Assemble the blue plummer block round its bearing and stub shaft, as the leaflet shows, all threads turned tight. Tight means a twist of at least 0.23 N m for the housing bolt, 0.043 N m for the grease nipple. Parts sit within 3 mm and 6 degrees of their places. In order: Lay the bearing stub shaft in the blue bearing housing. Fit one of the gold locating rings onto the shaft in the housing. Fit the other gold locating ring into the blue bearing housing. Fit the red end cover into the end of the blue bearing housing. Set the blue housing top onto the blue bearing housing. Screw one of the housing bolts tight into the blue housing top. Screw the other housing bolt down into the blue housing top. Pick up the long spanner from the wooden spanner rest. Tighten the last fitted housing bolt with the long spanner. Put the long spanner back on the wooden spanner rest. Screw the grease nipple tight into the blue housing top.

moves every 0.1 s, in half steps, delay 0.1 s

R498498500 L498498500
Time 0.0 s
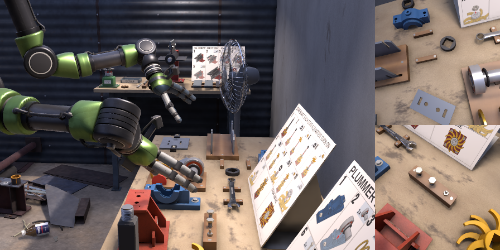C515 R489589468562568540563488423126t500425646i512574647m488574647e385541461 L494580596568573500473525407126t500575645i512426647m488426647e378539584

R498492500 L498492500
R498480500e502482500 L498480500e502482500
R498464500e502466500 L498466500e502466500
R498456500e502454500 L498458500e502454500
R498462500e502460498 L496462500e502460500
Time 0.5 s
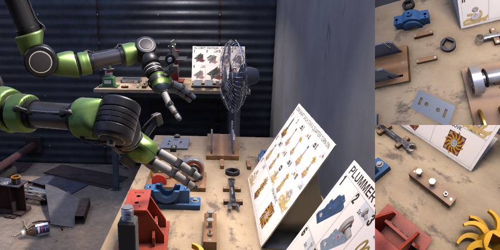C515 R489587467562568540563488423126t500425646i512574647m488574647e385539461 L494578596568573500473525407126t500575645i512426647m488426647e379538584

hold
hold
hold
hold
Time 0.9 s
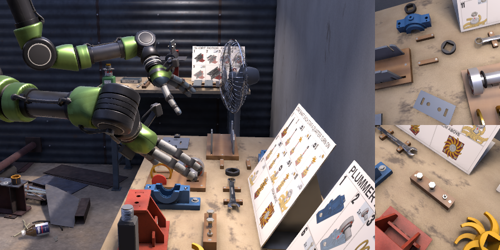C515 R489583467562568540563488423126t500425646i512574647m488574647e385534461 L493574596568573499473525407126t500575645i512426647m488426647e378533584

hold
B506503494
B517510482
R500500502 L502500502 B531517468
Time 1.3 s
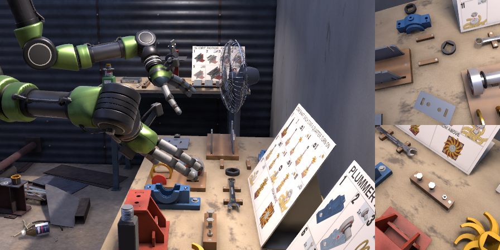C515 R489582467562568540563488423126t500425646i512574647m488574647e385534461 L494573595568573499473525407126t500575645i512426647m488426647e379533584

B541523459
B546525455
B544523457
B535518465
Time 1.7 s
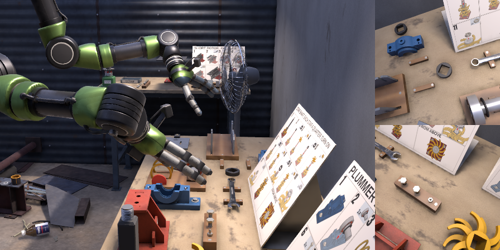C515 R497582462566568533554488417126t500425646i512574647m488574647e393534467 L515573589568573492463525410126t500575645i512426647m488426647e400533590

B521511478
hold
hold
hold
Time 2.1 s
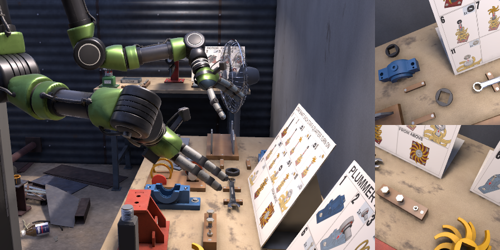C515 R504583458567568528548488413126t500425646i512574647m488574647e398535470 L531574583567574487457524413126t500575645i512426647m488426647e414533592

hold
hold
hold
hold
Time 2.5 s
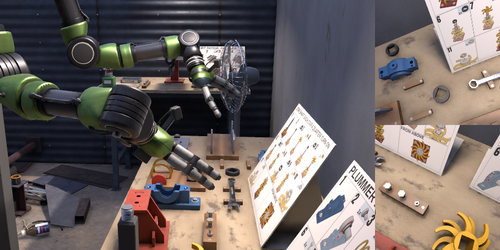C515 R501582457568568528548488413126t500425646i512574647m488574647e398534470 L528573583567573487457525413126t500575645i512426647m488426647e414533592

hold
hold
hold
hold
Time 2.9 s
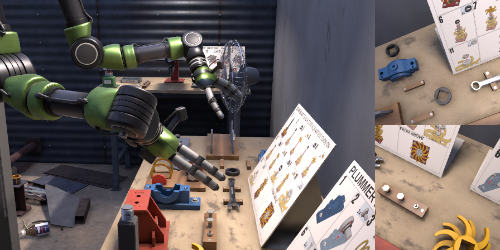C515 R502583458568568528548488413126t500425646i512574647m488574647e398534470 L530574583567573487457524413126t500575645i512426647m488426647e414533592

hold
hold
R496500504494486494500t500507500i500493500m500493500 L486518497498494502500t500492500i500508500m500508500
R488502507485472487500t500512500i500488500m500488500 L469536490496490502500t500488500i500512500m500512500
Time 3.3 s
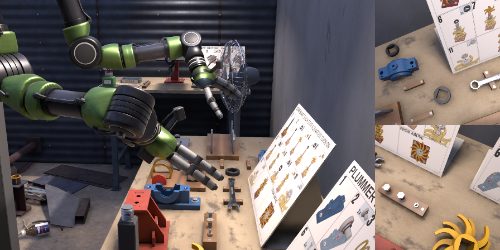C515 R502583457568568528548488413126t500425646i512574647m488574647e398534470 L529574583567573487457525413126t500575645i512426647m488426647e414533592

R481502509472450476500t500511500i500489500m500489500 L446562482492482503500t500489500i500511500m500511500
R475504514460436469500t500504500i500499500m500499500 L434580477490476503500t500498500i500501500m500501500
R473504518445428468500t500514502i500490502m500490502 L426594474488472505500t500485502i500511502m500511502
R473506520434426473500t500502500i500499500m500499500 L424602474488470505500t500498500i500502500m500502500
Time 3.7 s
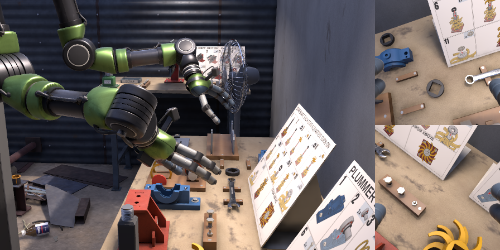C515 R500583459568565534563473427109t500437646i512562647m488562647e398534470 L524581581567574490463521409109t500564646i512437647m488437647e407534591

R474506524425428486500t500515501i500488501m500488501 L422604474488470505500t500485501i500512501m500512501
R474504526417432496500t500497498i500502498m500502498 L422604474488470505500t500504499i500498499m500498499
R472502526412438505500t500505500i500497500m500497500 L422604474488470503500t500493500i500505500m500505500
R472500526408442509500t500493499i500504499m500504499 L424598476488472503500t500507499i500496499m500496499
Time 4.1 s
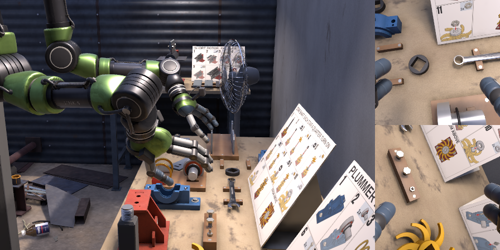C515 R496584462562571535579446471091t500447647i512555648m488555648e396535473 L512597577566575496478515404091t500553647i512445648m488445648e395536589

R472502526407444511500t500495499 L434584479490476503500t500505499i500497499m500497499
R472502526407444511500 L447564484492480501500
R474502526407442511500 L467540490494488500500
R472504526408440509500
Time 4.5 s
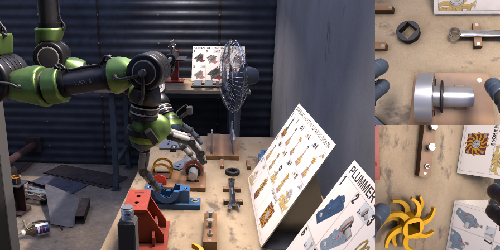C515 R492586466550586513582448524101t500441646i512558647m488558647e393535477 L502611573564576501491509401100t500559646i512442647m488442647e387536588

R472504526410436507500 L492508499498498500500
R470506526414432505500 L496502498
R468506527420426504500
R468506525426418504500
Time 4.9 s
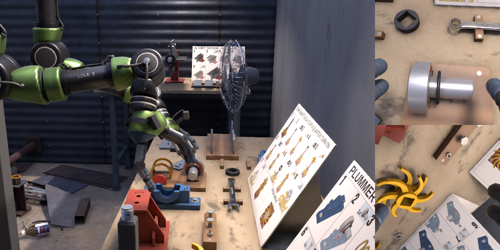C515 R488587469546588487568475569102t500440645i512559647m488559647e388536479 L500614573564576502494507400101t500560646i512441647m488441647e385536588

R468506525438412507500
R468508523448406508500
R467508521460400505500
R465508519472396500500
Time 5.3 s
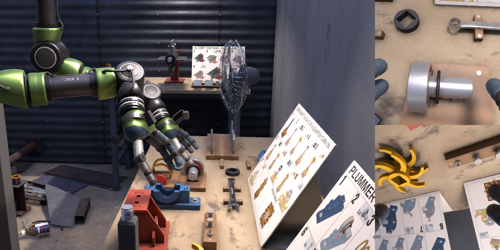C515 R483588473551583478530506595102t500440645i512559647m488559647e378536476 L500614573564576502494507400101t500560646i512441647m488441647e385536588

R467508517483398485500
R467508515494406474500
R471506512502422470500
R477504512506440471500
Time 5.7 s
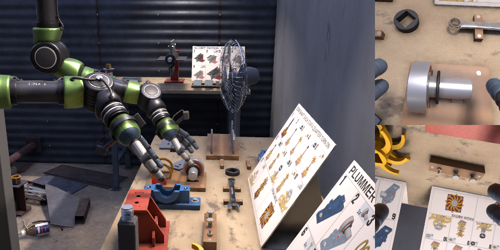C515 R479589476561579498478519596102t500440645i512559647m488559647e359532471 L500614573564576502494507400101t500560646i512441647m488441647e386536588

R485502507
R490500505505482488500
hold
hold
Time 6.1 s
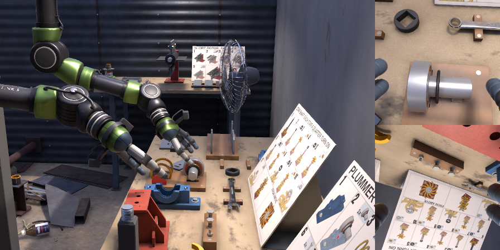C515 R476590478568572516457521588102t500440645i512559647m488559647e349529474 L500614573564576502494507400101t500560646i512441647m488441647e386536588

hold
R498500500500500500500
hold
hold
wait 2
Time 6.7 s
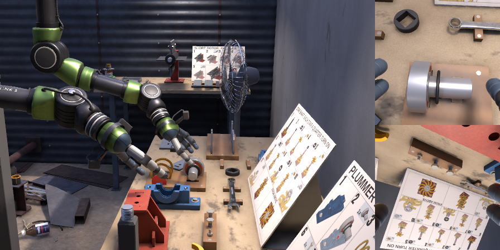C515 R476590478568571518456521587102t500440645i512559647m488559647e348529474 L500614573564576502494507400101t500560646i512441647m488441647e386536588

R498498500
L498498500
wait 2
L498518496t500499500i500502500m500502500
L500536494500498500500t500491501i500508501m500508501
L500550494t500497500i500502500m500502500
L500550496t500489501i500509501m500509501
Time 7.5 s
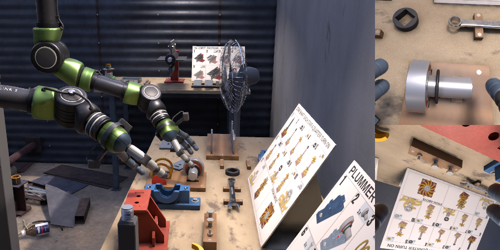C515 R476590478568571518456521587102t500440645i512559647m488559647e348529474 L500616572564576502494507400097t500558646i512444647m488444647e386536588

L500548498t500503499i500497499m500497499
L498542500
L498530500i500495499m500495499
hold
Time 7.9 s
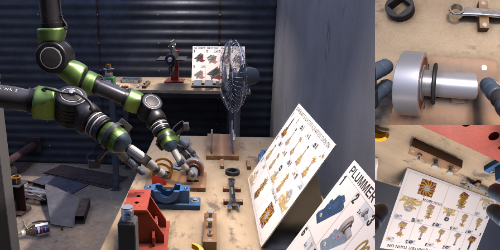C515 R476590478568571518456521587102t500440645i512559647m488559647e348529474 L500624572564577502495507400093t500555646i512446647m488446647e390536588

hold
hold
hold
Lt500496500i500505500m500505500
Lt500495500
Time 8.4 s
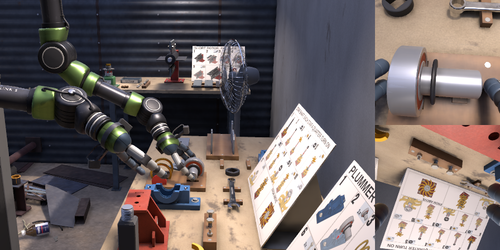C515 R476590478568571518456521587102t500440645i512559647m488559647e348529474 L500626572564576502495507400097t500558645i512444646m488444646e392536588

Lt500495500i500506500m500506500
Lt500495500i500506500m500506500
Lt500495500i500506500m500506500
Lt500495500i500506500m500506500
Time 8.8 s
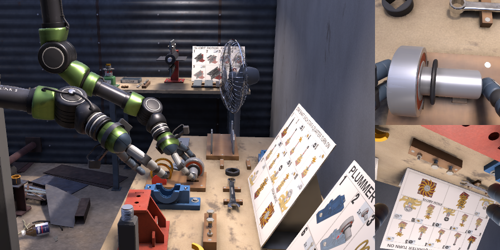C515 R476590478568571518456521587102t500440645i512559647m488559647e348529474 L500626572564577502495507400084t500551645i512451646m488451646e392536588

Lt500499500i500505500m500505500
Lt500493500i500505500m500506500
Lt500478498i500516499m500516499
Lt500464494i500526497m500526497
Lt500462492i500528496m500529496
Lt500461491i500530495m500531495
R498498500 Lm500532495
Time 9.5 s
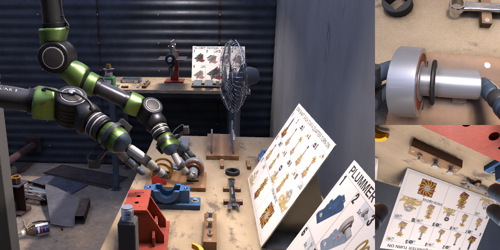C515 R476590478568571518456521587102t500440645i512559647m488559647e348529474 L500626572564576502495508400076t500548645i512454646m488453646e392536588

L498496502t500462492
L498492502
L498488500
L498482500
L500476500
L500472500
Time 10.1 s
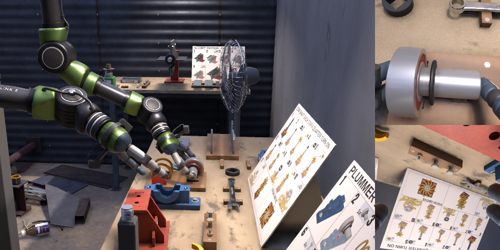C515 R476590478568571518456521587102t500440645i512559647m488559647e348529474 L500625572564577502495507400076t500547645i512454646m488453646e391536588

L498476500
L496480500
hold
hold
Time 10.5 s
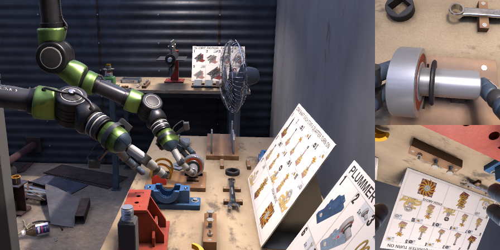C515 R476589478568571518456521587102t500440645i512559647m488559647e348529474 L500622572564577502495507400076t500547645i512454646m488453646e390536588

L498494500502500498500
hold
hold
hold
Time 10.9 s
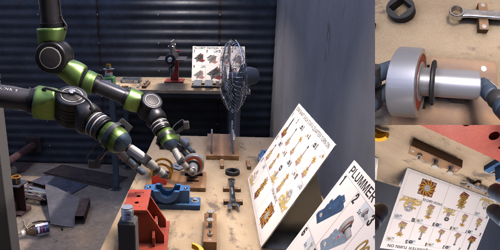C515 R476590478568571518456521587102t500440645i512559647m488559647e348529474 L500622572564576502495507400076t500547645i512454646m488453646e389536588

L496474494
L491450487
L485422467
L476406446
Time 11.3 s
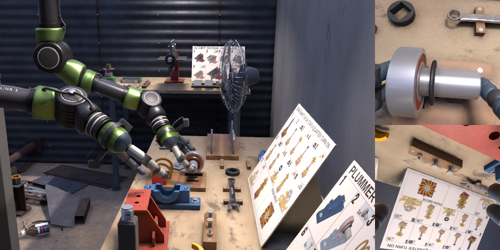C515 R476590478568571518456521587102t500440645i512559647m488559647e348529474 L500618571565576502495507400076t500547645i512454646m488453646e388536588

L466408416
L456422391
L448446374
L445468362
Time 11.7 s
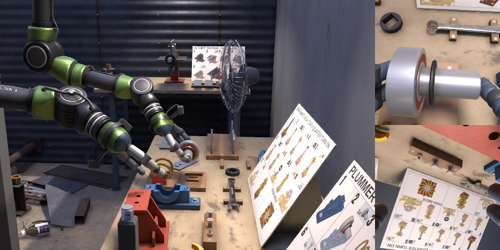C515 R476590478568571518456521587102t500440645i512559647m488559647e348529474 L495606558564577503495508400076t500547645i512454646m488453646e380535590

L443484358
L445496358
L448506366
L451516377
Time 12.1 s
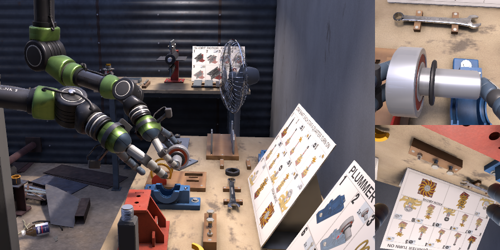C515 R476590478568571518456521587102t500440645i512559647m488559647e348529474 L487604537564576503496508400076t500547645i512454646m488453646e380535594

L459520403498502500500
L468520428
L481514459
L489506481
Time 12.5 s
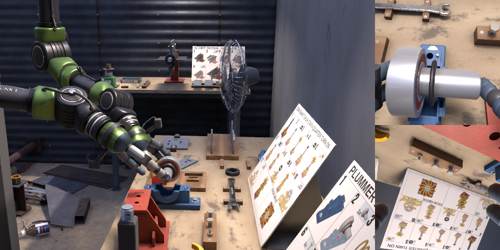C515 R476590478568571518456521587102t500440645i512559647m488559647e348529474 L481607522564576503495508400076t500547645i512454646m488453646e385536593

hold
hold
hold
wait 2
L498510500504500500500
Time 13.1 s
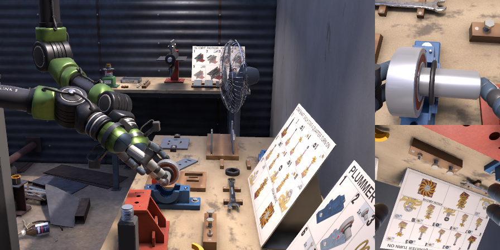C515 R476590478568571518456521587102t500440645i512559647m488559647e348529474 L481608520564577502495507400076t500547645i512454646m488453646e386536592

L500524500
L500536500506500500500
L500538500
L498534500
